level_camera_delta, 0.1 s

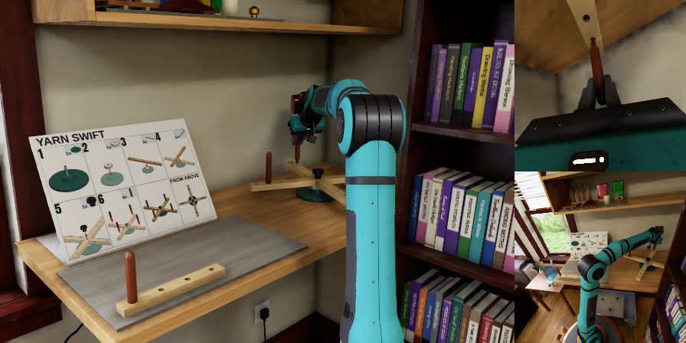R 147 336 1572, -23 72 66, -94 1 -33, 17. Camera 481, 0 28 96, 100 -2 0

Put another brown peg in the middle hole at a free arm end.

R500502501500500500483
